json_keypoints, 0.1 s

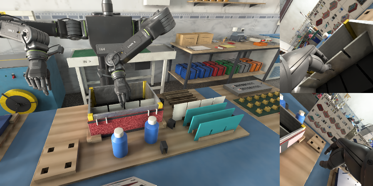R 492 -298 206, 0 0 -100, 100 -1 0, 14, tips 13 21 105, 13 57 105, 5 36 62, -8 34 56, -18 33 50. L 532 -18 111, 14 6 -99, -99 -5 -14, 0, tips 13 -33 104, 14 -45 106, 6 -38 53, -9 -36 47, -18 -33 44. Base. Camera 1034 -86 482, -82 25 -52, 28 96 1
{"right": {"points": [492.9, -297.5, 326.0, 475.5, -297.5, 206.1, 509.1, -297.8, 205.9], "thumb": [12.8, 20.7, 104.6], "index": [12.8, 57.3, 105.3], "middle": [5.1, 36.5, 62.1], "ring": [-8.2, 34.0, 55.5], "little": [-17.9, 32.8, 50.3]}, "left": {"points": [515.5, -25.8, 229.8, 521.8, -18.7, 109.7, 541.6, -17.6, 112.5], "thumb": [13.2, -32.6, 103.8], "index": [14.1, -45.3, 105.7], "middle": [5.7, -38.1, 53.1], "ring": [-8.9, -35.9, 47.0], "little": [-17.5, -32.8, 44.0]}, "base": [0.0, 0.0, 0.000]}

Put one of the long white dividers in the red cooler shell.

{"right": {"points": [493.2, -297.3, 325.8, 475.7, -297.4, 205.9, 509.4, -297.7, 205.7], "thumb": [13.1, 20.6, 104.6], "index": [12.6, 57.6, 105.4], "middle": [5.0, 36.4, 62.2], "little": [-17.7, 32.8, 50.4]}, "left": {"points": [517.5, -25.7, 229.1, 523.7, -18.5, 109.1, 543.5, -17.5, 111.8], "thumb": [13.2, -31.6, 103.8], "index": [13.1, -45.3, 105.7], "ring": [-9.1, -36.1, 46.5], "little": [-17.4, -33.0, 44.8]}, "base": [-0.1, -0.1, 0.000]}
